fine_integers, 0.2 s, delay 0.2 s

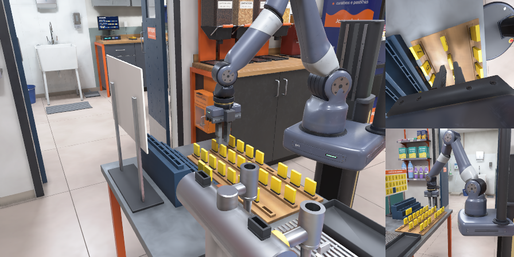R 385 -200 883, 0 0 -100, -96 26 0, 20. Base. Camera 1112 414 1281, -65 -68 -35, -72 69 -1
38494,-19969,88292,-19065,24946,-18,1980,0,0,0

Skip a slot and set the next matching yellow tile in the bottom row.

38184,-19914,86150,-19066,24955,-8,1980,9,-13,-4
